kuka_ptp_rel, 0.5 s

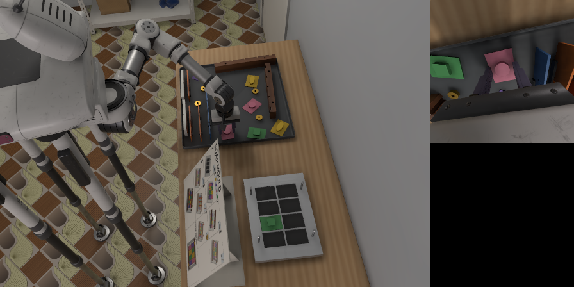R joints -70 98 114 122 97 65 45, 623 94 24, 1 0 -100, -99 11 -1, 45. Torso joints 684. Base. Camera 445 -861 1336, 7 56 -82, 97 -23 -7

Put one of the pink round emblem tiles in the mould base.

PTP_REL {A1 -0.27, A2 0.62, A3 -0.78, A4 0.40, A5 -0.86, A6 0.33, A7 0.15}
GRIP(23.8)
